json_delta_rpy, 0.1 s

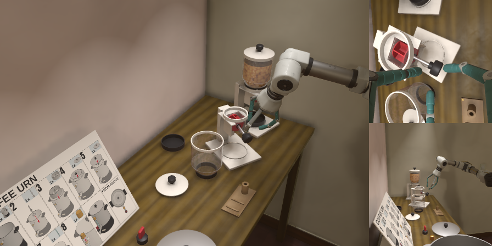R 394 -694 206, 26 -39 -89, -39 80 -46, 47, tips 0 -24 198, 29 16 200, -28 16 200. Base. Camera 513 465 986, 9 -82 -56, -99 -11 -1

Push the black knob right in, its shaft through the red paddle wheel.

{"arm": {"position": {"x": 4.5, "y": -6.3, "z": 3.3}, "rotation": {"roll": 1.5, "pitch": -1.3, "yaw": -3.6}, "grip": 0.32}}
